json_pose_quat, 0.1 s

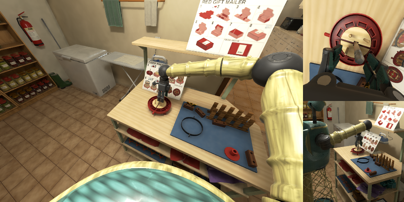R 756 160 141, 1 -1 -100, 99 -14 1, 72. Base. Camera 128 29 712, 68 24 -70, 34 -94 0
{"arm": {"position": [0.756, 0.160, 0.141], "rotation": [0.005, 0.755, 0.656, -0.001], "gripper": 0.072}, "base": [0.000, 0.000, 0.000]}

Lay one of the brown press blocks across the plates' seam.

{"arm": {"position": [0.741, 0.119, 0.149], "rotation": [0.008, 0.753, 0.658, -0.009], "gripper": 0.102}}
